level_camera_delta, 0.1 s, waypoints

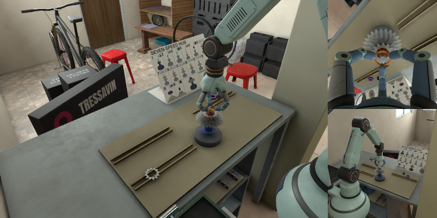R 163 500 694, -1 100 -1, -88 0 47, 34, tips 0 -25 133, 22 12 132, -22 13 132. Base. Camera 1490, -3 58 81, 100 4 0

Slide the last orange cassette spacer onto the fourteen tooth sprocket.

R499512501501499500485t500507496i490495494m510494494 B500500500
